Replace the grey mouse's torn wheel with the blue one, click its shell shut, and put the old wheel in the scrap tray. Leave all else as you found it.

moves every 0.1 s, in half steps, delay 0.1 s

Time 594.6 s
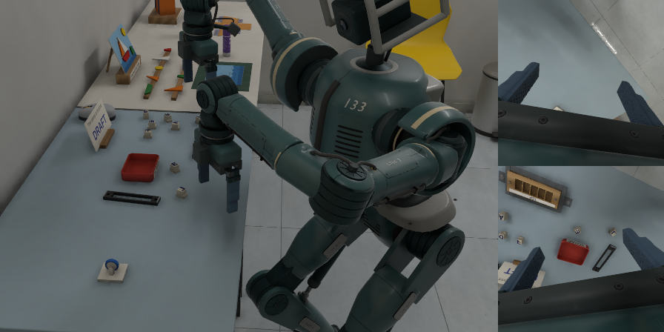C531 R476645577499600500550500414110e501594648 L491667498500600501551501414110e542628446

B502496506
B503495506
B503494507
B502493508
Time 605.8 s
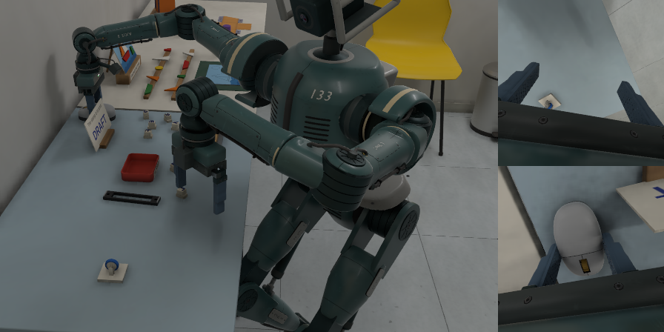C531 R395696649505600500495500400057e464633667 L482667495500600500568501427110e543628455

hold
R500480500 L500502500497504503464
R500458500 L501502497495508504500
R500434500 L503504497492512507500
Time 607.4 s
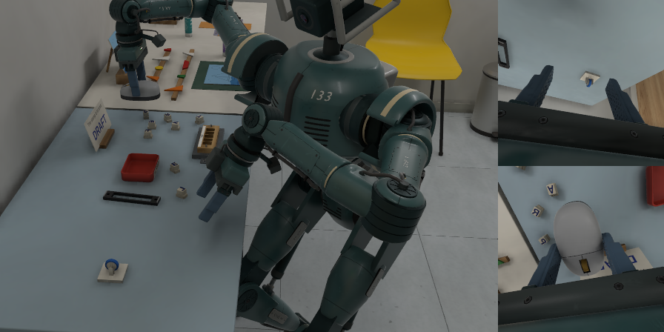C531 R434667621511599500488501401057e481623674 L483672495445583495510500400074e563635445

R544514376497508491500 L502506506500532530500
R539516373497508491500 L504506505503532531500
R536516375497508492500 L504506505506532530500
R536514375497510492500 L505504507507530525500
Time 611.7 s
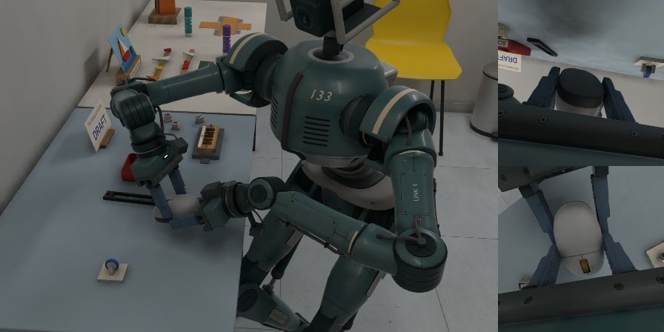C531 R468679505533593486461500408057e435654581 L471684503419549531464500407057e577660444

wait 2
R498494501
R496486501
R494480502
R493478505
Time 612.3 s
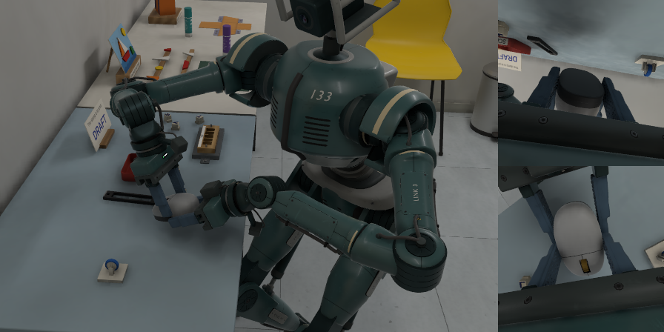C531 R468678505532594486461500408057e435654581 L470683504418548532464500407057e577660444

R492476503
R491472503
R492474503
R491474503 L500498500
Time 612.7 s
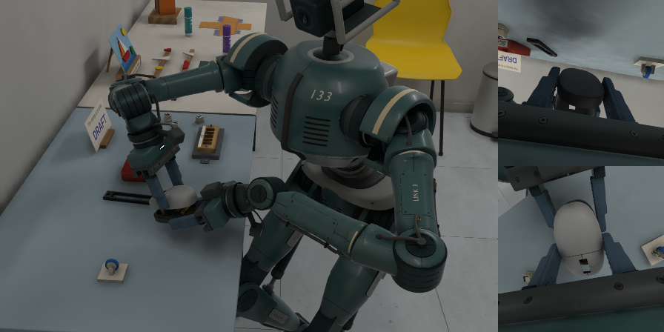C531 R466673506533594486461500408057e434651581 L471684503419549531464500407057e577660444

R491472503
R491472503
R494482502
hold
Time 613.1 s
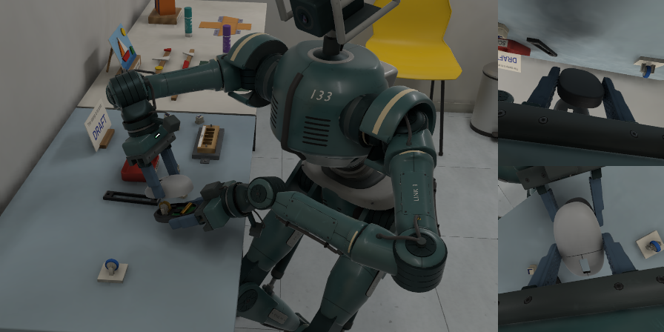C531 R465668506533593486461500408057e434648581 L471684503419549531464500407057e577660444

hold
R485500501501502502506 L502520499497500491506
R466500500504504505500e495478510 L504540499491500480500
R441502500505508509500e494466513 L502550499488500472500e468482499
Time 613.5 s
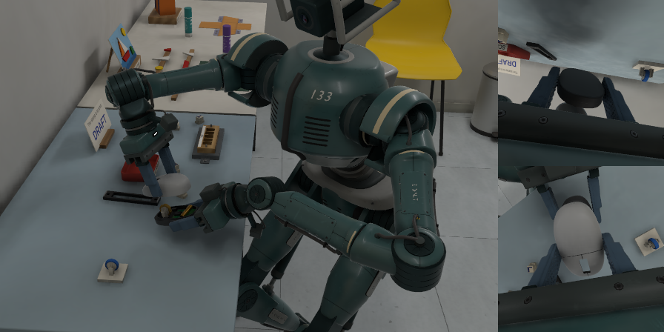C531 R463668506532594486460500408057e434648581 L471687503421554530464500407058e576659444

R423504500505510513500e495470510 L504548499489500470500
R404516500506512517500 L504538499488500468500
R396530499509514518500 L504526499487500469500
R398548501511514517500 L502516499486500467506
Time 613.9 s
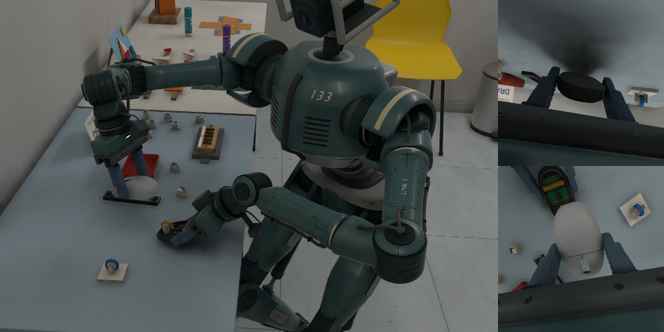C531 R445670506521597489453500412057e433642583 L472696503435572525464500407058e568656444

R404560500511512517500 L502510499485500463500
R411566500508510516500 L502506499484500461500
R420566501507510514500 L502506499485500463500
R437564502506508511500 L502506499485500463500
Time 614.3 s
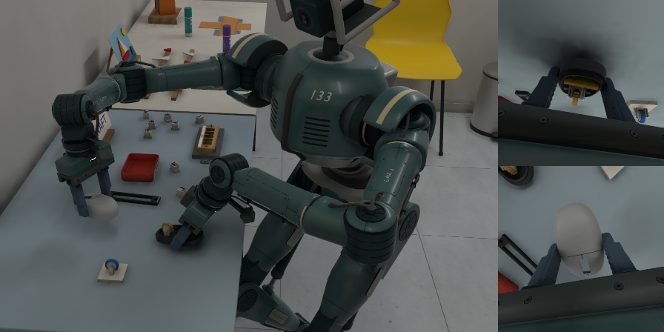C531 R424683507509599495446500416057e433643582 L472698503457589516464500407058e556648447

R457560498503506508500 L502504499485500463500
R478552499502502506500 L500502500485500463500
R494544500501500502500 L500504500485500463500
R499532498 L500504500488500468500
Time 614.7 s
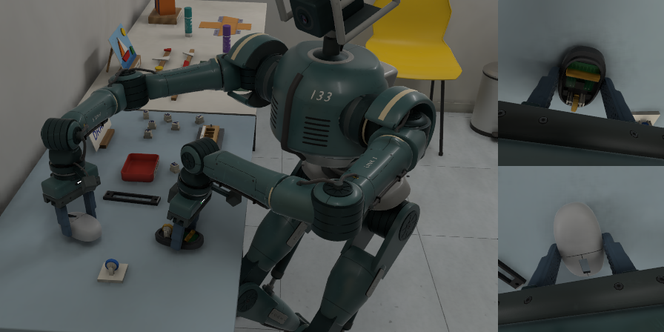C531 R416695507504600498443500418057e434647580 L472699503484599506464500407058e542642454

R500522500 L500502500491500476500
L502502499493500488500
R500502500
hold
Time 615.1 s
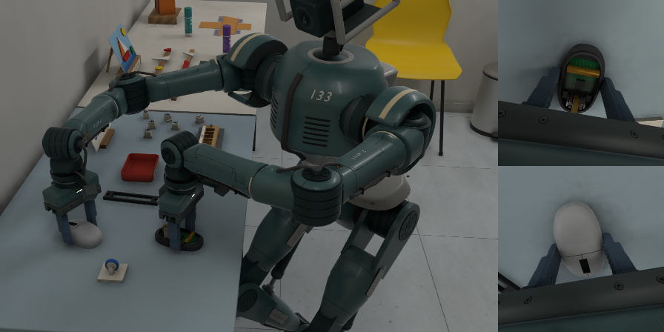C531 R416699507504600497443500418057e434650580 L472699503499600500464500407058e534639460

L500502500
R500500500500500500515 L500502500500500500514
hold
hold
hold
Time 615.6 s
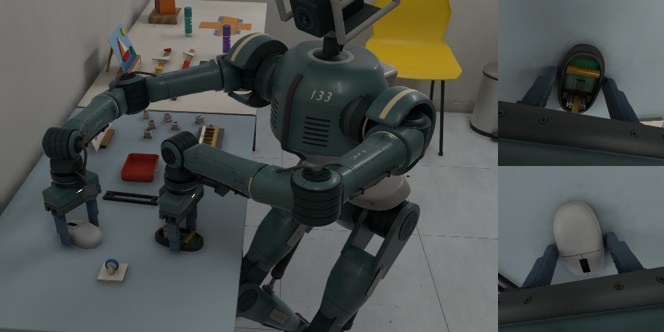C531 R416699507504600497443500418072e434650580 L472699503499600500464500407070e534640460

hold
hold
R500484500 L500494500
R501466497500500500497 L500486500
R509448488500494500500 L500474500
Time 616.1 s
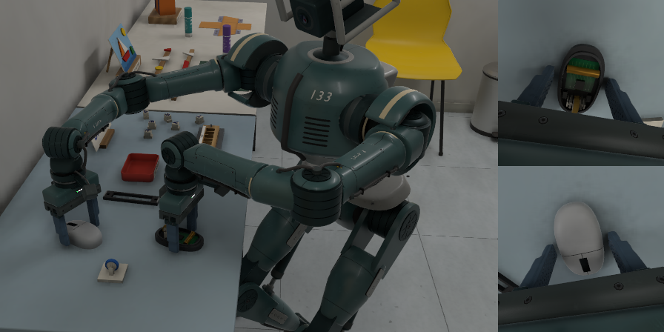C531 R416697507504600497443500418072e434648580 L472698503499600500464500407072e534639460

R519444476501488502497 L498468501501500502497
R540456452501476502500 L494464502502500506500
R558474430503464501497 L489464504504500511497
R568488416503456503500 L481472507509500520497
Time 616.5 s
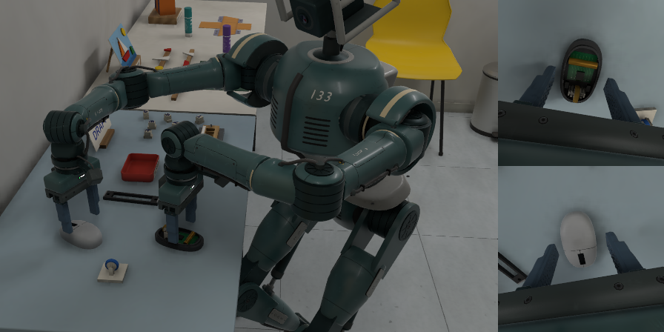C531 R421687501504600497451500413067e436644574 L472692503497600501464500407069e535636460

R569492414501454504497 L476484509511500524497
R563498422499460503500 L477494508508500523497
R551502435499468503497 L480498509507500521497
R534508454499476503500 L486500507507500514497
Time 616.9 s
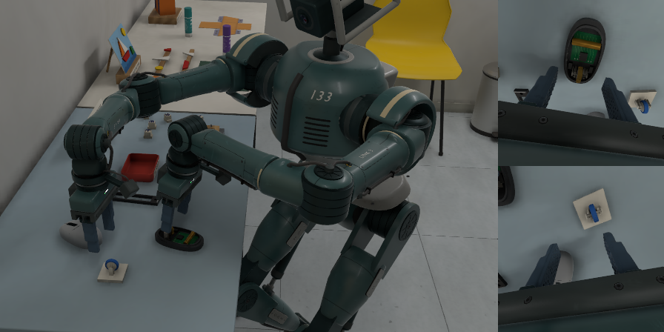C531 R435685483502600500481500402061e446641557 L467688505481598507464500407063e538637457

R521514471499484503497 L489500504506500511497
R509512488 L494500502502500506497
R503504497500500500497 L498500501501500502497
R500500500 L500500500500500500497
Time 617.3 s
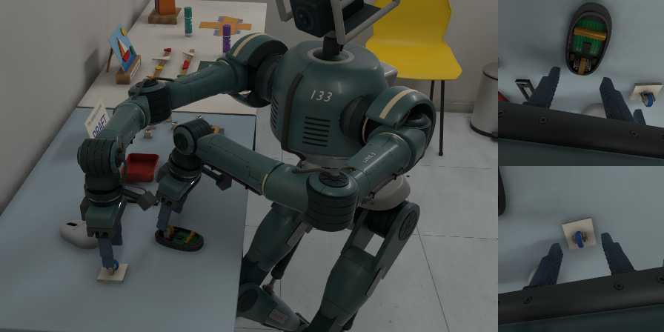C531 R441687476501600500494500400055e452641550 L465688506473596511464500407057e540639456

R500500500500500500497 L500500500500500500497
L500500500500500500497
R500500500500500500497 L500500500500500500497
R498504501500500500477 L500504500500498500475
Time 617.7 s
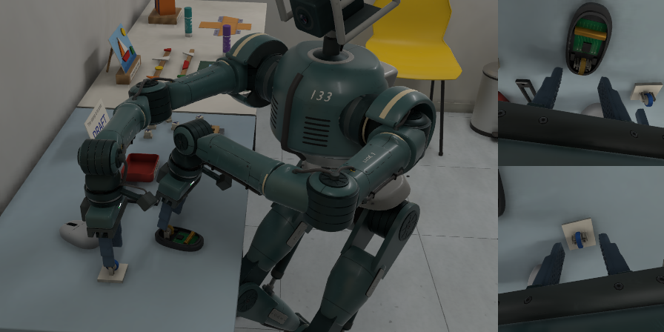C531 R441687476501600500494500400049e452641550 L465688506473596511464500407051e540639456

R495514504 L499514498500496500500
R492522507500500500485 L499524498500496500481
R493524505 L498526501500496500500
R496520501 L500522500
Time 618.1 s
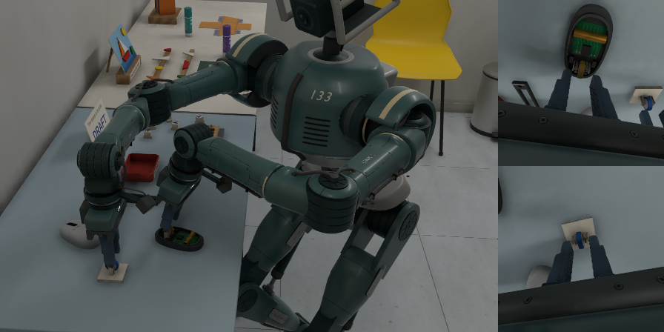C531 R439691477501600500494500400022e451643551 L465691505473596510466500406022e540641456

R500512500 L500512500
hold
hold
R500500500500498500478 L500500500500500500478
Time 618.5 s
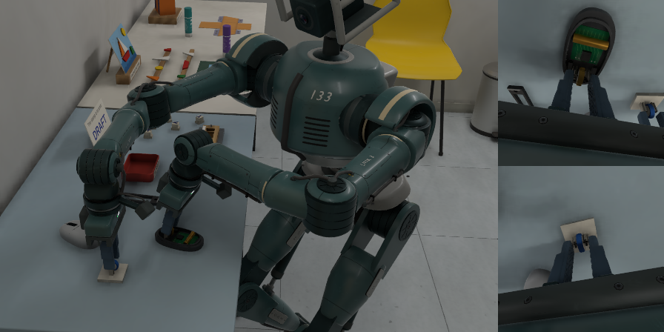C531 R439693477501600500494500400022e451643551 L465694506473596510467500406022e540641456

hold
hold
hold
hold
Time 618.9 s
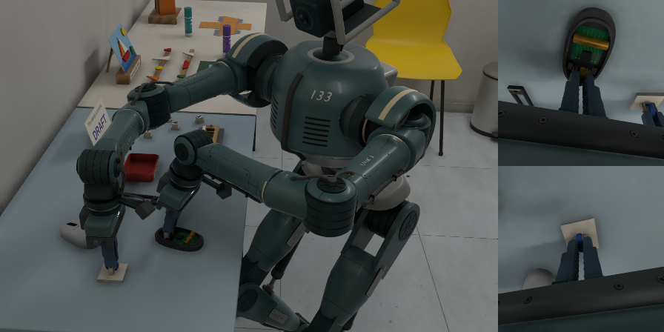C531 R439693477501600500495500400007e451643551 L465694506473596510467500406007e540641456

hold
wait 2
R500486500 L500484500
R501472502 L501466504
R507458508500502500500 L509452518501504504500
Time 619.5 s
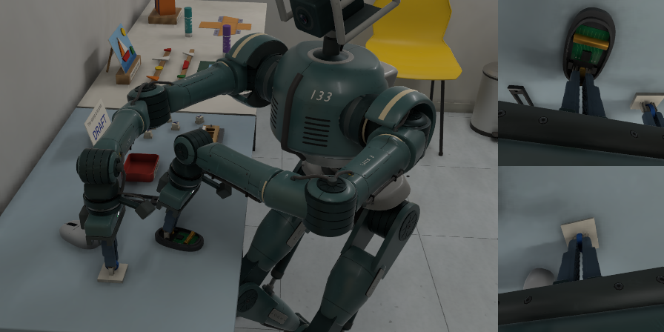C531 R439692477501600500495500400006e451643551 L465693506473596510467500406006e540641456

R514454516500506500500 L519452540503510508500
R530462536500512500500 L530466570505516515500
R545478554500516500500 L538486595509520518500
R556494567502518499500 L544496605511522519500
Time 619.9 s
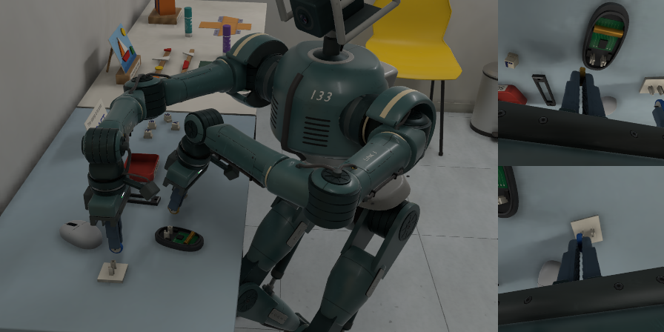C531 R443683481500600499490499400006e447640555 L468683514467594514461500408006e540637456

R562500571502520499500 L548500608512522521500
R562504571502520499500e471504551 L548502610514524521500
R558508566501518497500e475496547 L546502609513524519500
R547512555501516497500 L542502598512522517500
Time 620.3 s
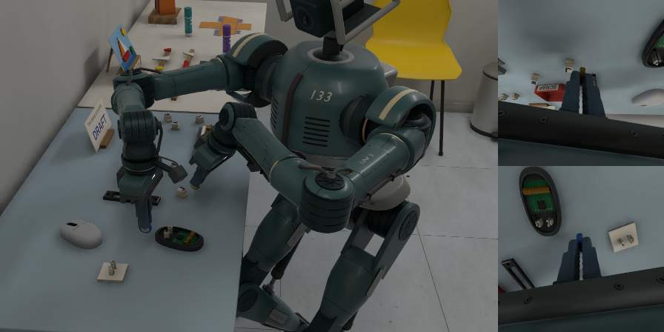C531 R455682496500600499476499403006e439641568 L478683538457586527446500416006e538641457

R537516544502512499500 L537500585514518514500
R525520527502508499500 L529500564510514511500
R513522512 L520500544507510508500
R506516504 L510500522
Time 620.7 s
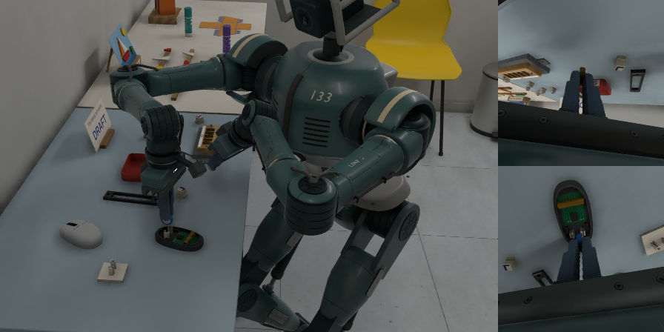C531 R464686505500600500467500406006e436643574 L486683557452577542434500425006e531646463

hold
hold
hold
R496508501500504500500
R493518505500506500500
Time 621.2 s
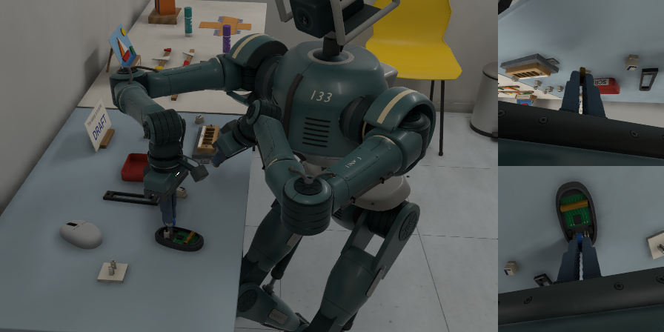C531 R464687506500600500467500406006e436643574 L487683559452576543433500426006e531646463

R495524504
R498522501
R500514500
hold
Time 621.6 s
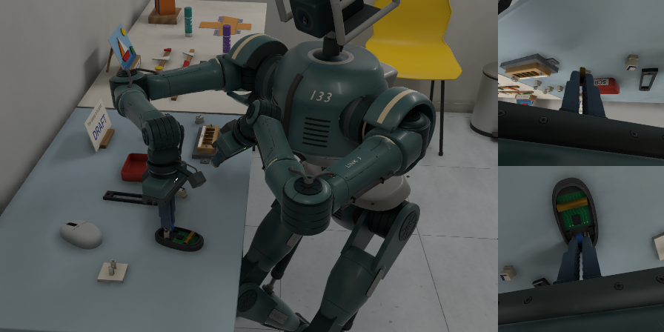C531 R463692506500600500465500406006e436646575 L487683559452576543433500425006e531646463

hold
hold
R498502501
R498506501
R500508500
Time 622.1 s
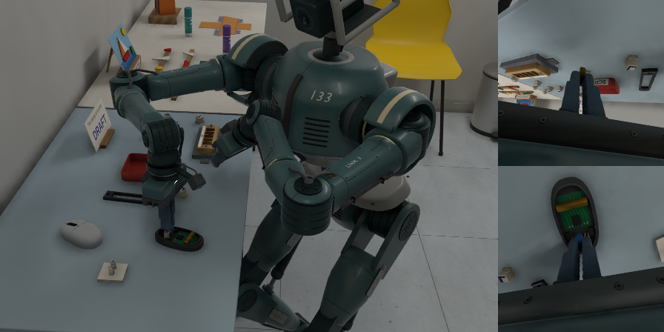C531 R463692506500600500465500406006e436646575 L487683559452576543433500425006e531646463

R500506500
hold
hold
R500502500500500500518
hold
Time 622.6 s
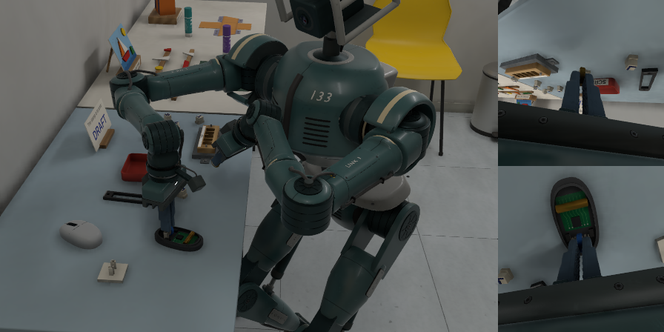C531 R463693506500600500465500406009e436647576 L487683559452576543433500425006e531646463

hold
hold
hold
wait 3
R500482500
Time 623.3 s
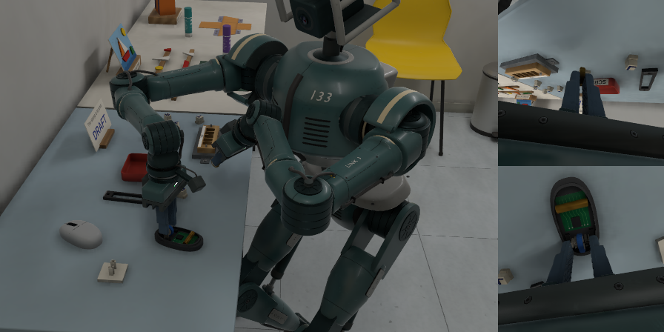C531 R463694506500600500465500406024e436647576 L487683559452576543433500425006e531646463

R494466500500500500540
R466464500500504500540
R434472498499510498540
R406484498499514496539
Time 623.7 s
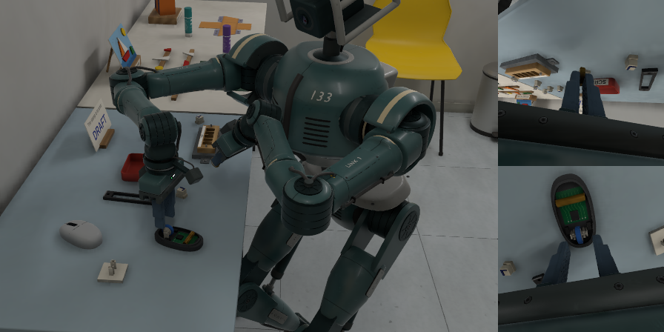C531 R458687506501600500463500407042e435643577 L487683559452576543433500425006e531646463

R390494497499518496500
R384500497497520497500
R387502498497518499500
R399504498497516499500
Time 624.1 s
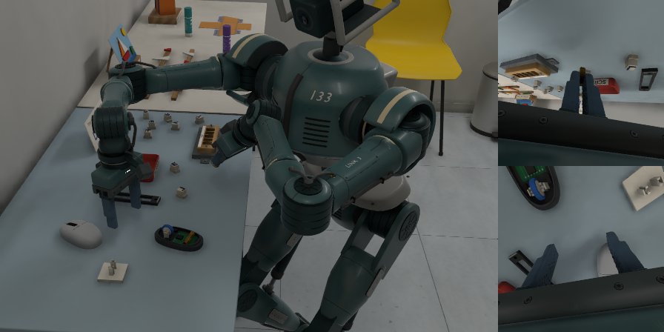C531 R438686506503600498452500412073e434643581 L487683559452576543433500425006e531646463

R418508498497512499500
R444514497500508500500
R467520497500506500500
R487516498
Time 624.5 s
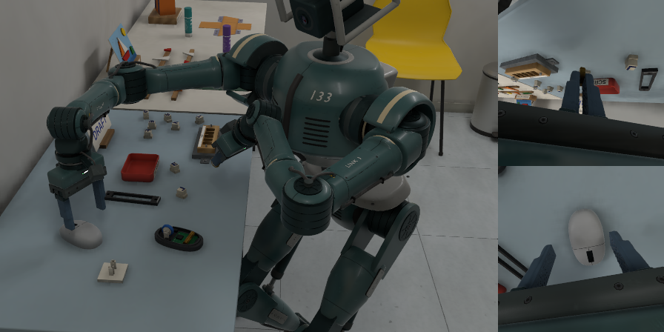C531 R420688506505600497444500417076e434643580 L487683559452576543433500425006e531646463

hold
R500500500
hold
R498502501
R494510502
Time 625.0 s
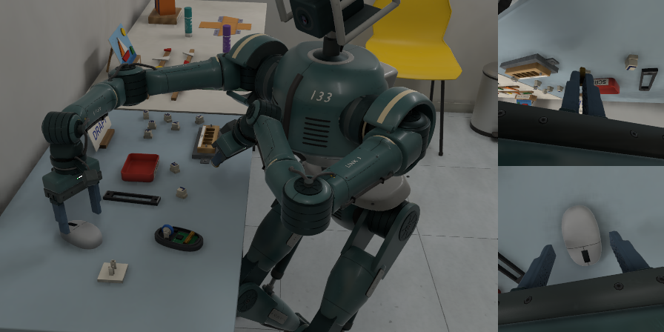C531 R418690506505600497443500418076e434644579 L487683559452576543433500425006e531646463

R491522505500500500497
R491528505
R495530504
R498530501500498500497
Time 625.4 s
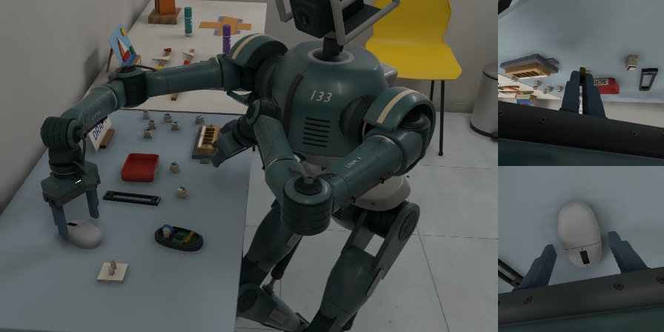C531 R416694506505600497443500418073e434645580 L487683559452576543433500425006e531646463

R500526500
R500516500500500500500
hold
hold
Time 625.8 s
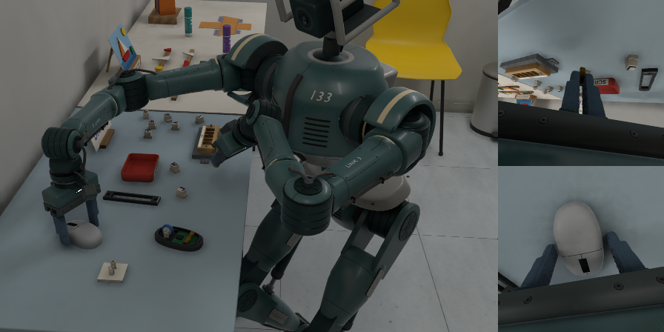C531 R416699507505600497443500418070e434648580 L487683559452576543433500425006e531646463

R500500500500500500497
hold
R500500500500500500497
hold
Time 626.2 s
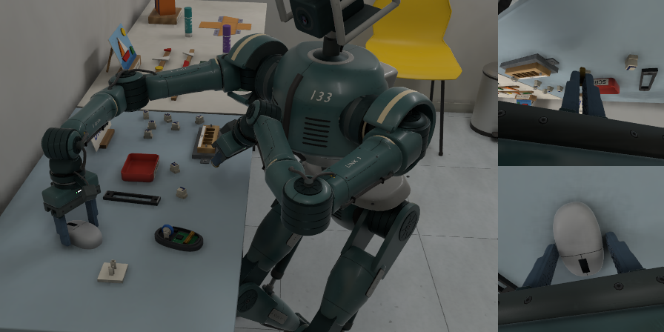C531 R416699507505600497443500418067e434648580 L487683559452576543433500425006e531646463

R502498499500500500497
hold
R500500500500500500497
hold
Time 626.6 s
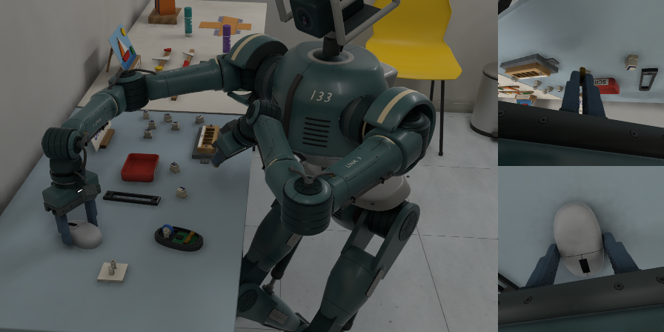C531 R416699507505600497443500418061e434648580 L487683559452576543433500425006e531646463

R500500500500500500497
R500500500
R500500500500500500497
R500500500500500500497
R500500500500500500497
hold
R500500500500500500497
R500498500
R500484500
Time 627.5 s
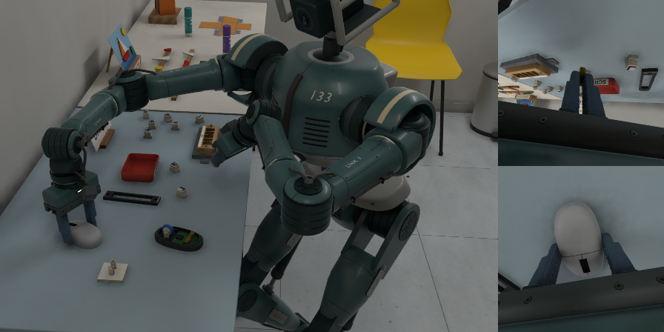C531 R416699507505600497443500418056e434648580 L487683559452576543433500425006e531646463

R502466499
R513448500500498500500
R528440501500496500500
R559452498500492500500
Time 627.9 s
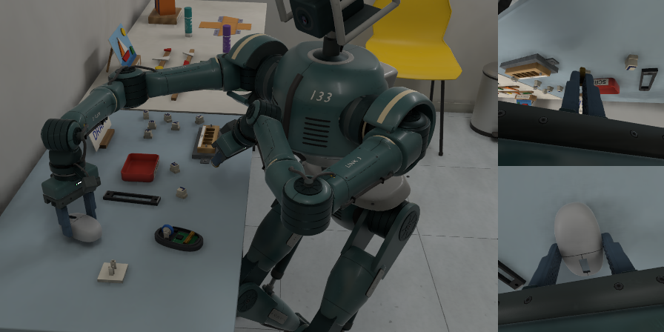C531 R418691507505600497444500417056e434643581 L487683559452576543433500425006e531646463

R588474496500488500500
R607490496500486500500
R614496497500484500500
R614500497502484499500
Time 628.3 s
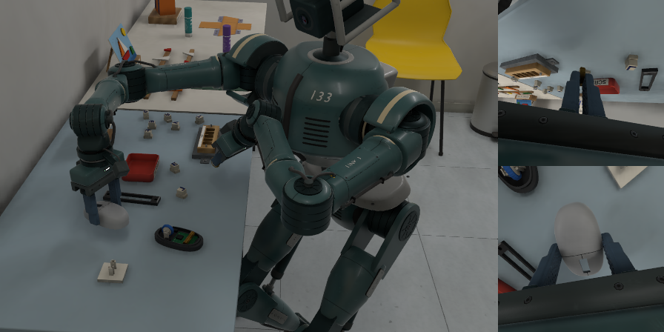C531 R434685506504600497450499413056e433643581 L487683559452576543433500426006e531646463

R611502496502484499500
R601504498499486498500
R585506499499488498500
R559512498
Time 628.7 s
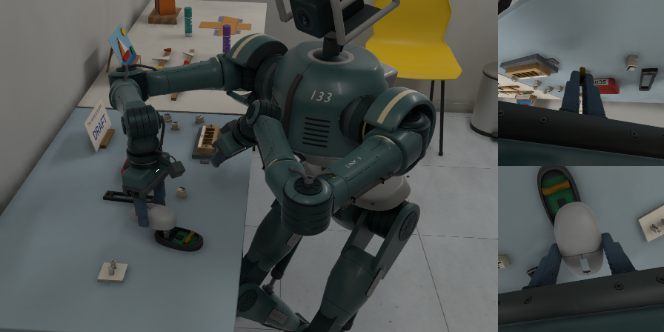C531 R458686505504600498461500408056e435644577 L487683559452576543433500425006e531646463

R535516498502496499500
R516512498
R506504500499498498500
R500500500
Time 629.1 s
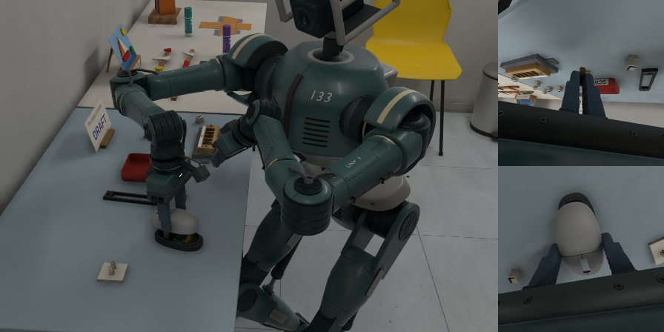C531 R467688505505600499464500407056e436645574 L487683559452576543433500425006e531646463

hold
hold
hold
R506514498
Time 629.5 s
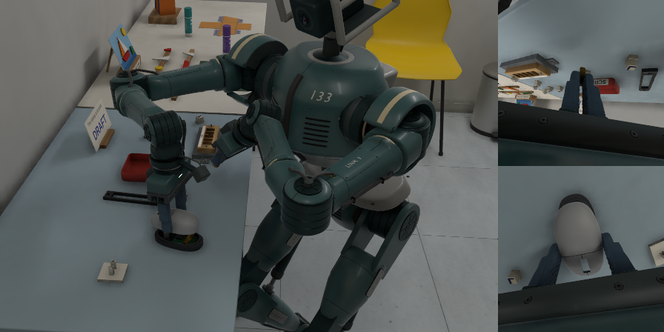C531 R467688505505600498465500406056e436645574 L487683559452576543433500425006e531646463

R511528496
R509532497
R504528499
R502522499
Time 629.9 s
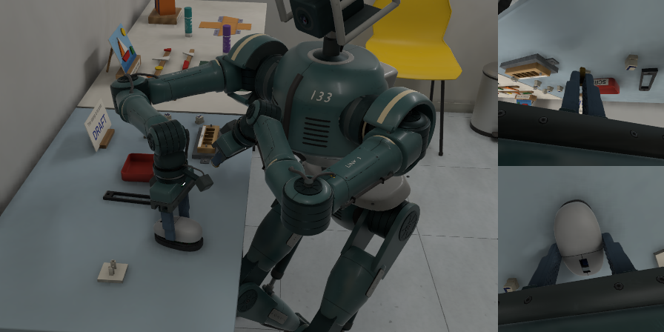C531 R469694504505600498465500406057e437648573 L487683559452576543433500425006e531646463

R500514500
R500508500
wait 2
R500504500500502500490
R500506500
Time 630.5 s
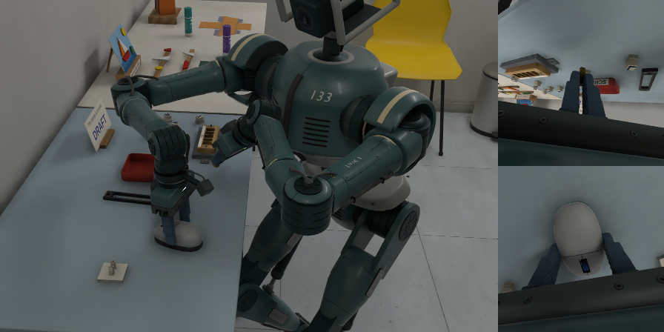C531 R469696504505600498465500406057e437649574 L487683559452576543433500425006e531646463

R500510500
R500516500
R500522500
R501526502
hold
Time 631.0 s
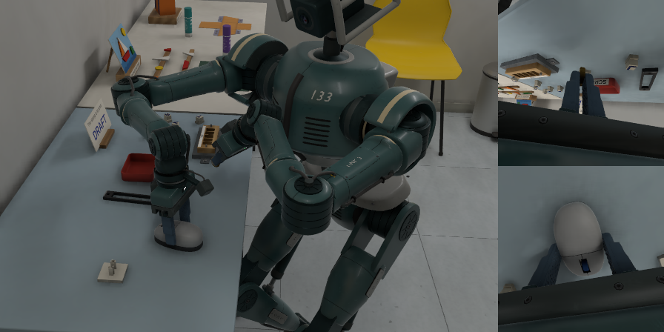C531 R469696504505600497464499407057e437649574 L487683559452576543433500425006e531646463

R500526500
hold
hold
R501506502
R501484502
